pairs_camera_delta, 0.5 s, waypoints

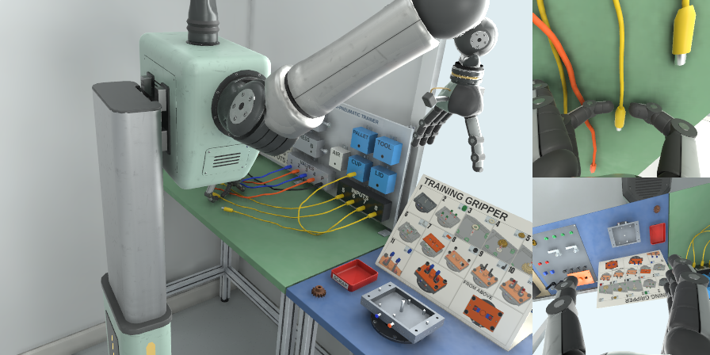R 383 -56 1050, -6 90 42, -49 -40 78, 126, tips 0 -75 145, 23 74 147, 0 74 147, -23 74 147. L -169 78 1813, -8 86 50, -63 34 -69, 19, tips 0 19 127, 23 -101 131, 0 -18 130, -23 -102 129. Base. Camera 1707, 6 -90 -42

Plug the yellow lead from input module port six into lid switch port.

R: position x=+0 y=-1 z=+1 thumb thumb_x=+0 thumb_y=+0 thumb_z=+0 index index_x=+0 index_y=+0 index_z=+0 middle middle_x=+0 middle_y=+0 middle_z=+0 | L: position x=+1 y=+3 z=+2 rotation rx=+0.2 ry=+0.1 rz=-0.1 grip=-10 thumb thumb_x=+0 thumb_y=-5 thumb_z=+2 index index_x=+0 index_y=-2 index_z=-2 middle middle_x=+0 middle_y=+6 middle_z=+1 ring ring_x=+0 ring_y=-1 ring_z=+0 | base forward=+0 left=+0 turn_left=+0.0
